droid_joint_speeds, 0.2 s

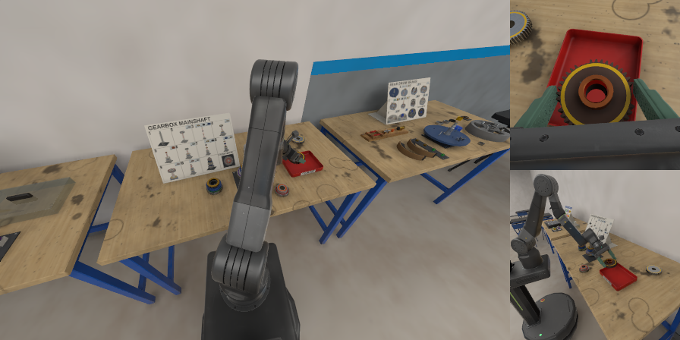R joints 24 48 101 -104 30 137, 578 -333 98, 31 -67 -67, -91 -42 0, 93. Torso joints 483. Camera -87 -13 688, 70 -10 -70, -14 -99 0

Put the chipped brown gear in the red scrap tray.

[0.24, 0.35, -0.43, -0.17, -0.12, -0.02, 0.25, 0.000]
